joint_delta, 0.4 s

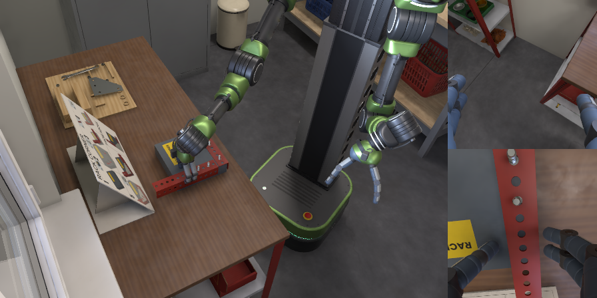R joints -10 53 35 -34 -108 -63, 711 -167 72, 0 2 -100, 38 93 2, 52, tips 0 -37 145, 12 32 146, -12 33 146. L joints 28 3 134 49 -108 80, 511 338 214, 62 16 -77, 12 -99 -11, 126, tips 0 75 145, 12 -74 147, -12 -74 147. Torso joints 619. Base. Camera 1381 481 1229, -54 -39 -74, -63 78 4

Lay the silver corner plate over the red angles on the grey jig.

R500487571489453465498t500501500i500500500m500500500 L500500500501500500500 B500500500
